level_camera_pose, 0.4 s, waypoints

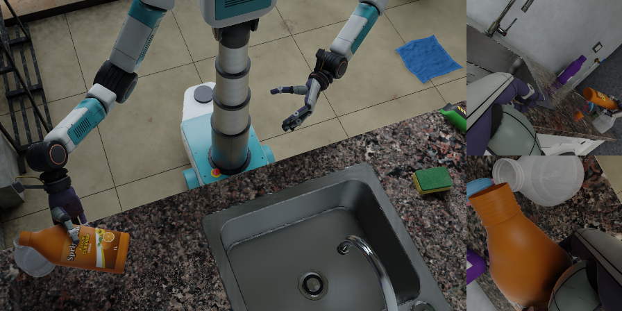R -351 1180 396, 52 8 -85, -24 97 -5, 54, tips 15 13 123, 22 82 123, 4 82 123, -12 81 119, -28 74 107. L 167 1221 825, -96 14 -24, -24 0 97, 93, tips 15 10 122, 21 -104 119, 4 -105 123, -13 -106 120, -28 -101 99. Camera 2249, 2 88 48, 100 -2 0
R412795349552508415476597495054t500500500i500500500m500500500r500500500l500500500 L542805456404514476476500597093t500500500i500500500m500500500r500500500l500500500

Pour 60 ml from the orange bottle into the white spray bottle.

R412794349552506415479598494039t505550478i499465493m500477495r500493499l501495500 Lt500499500
